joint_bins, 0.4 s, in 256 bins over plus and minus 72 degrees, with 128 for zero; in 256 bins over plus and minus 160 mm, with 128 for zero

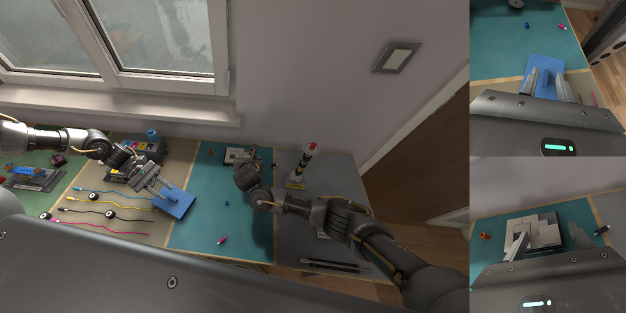R joints 43 3 -91 84 44 -72 -137, 584 51 57, 82 8 -57, 11 -99 2, 78. L joints 83 66 -129 100 -27 42 -159, 349 326 72, -22 -79 -57, -96 26 0, 34. Torso joints 749. Base. Head 12 53. Camera 122 16 677, 59 12 -80, 21 -98 0

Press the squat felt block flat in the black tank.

128 133 129 130 125 129 127 180 128 128 128 128 128 128 128 79 128 128 128 128 128 128
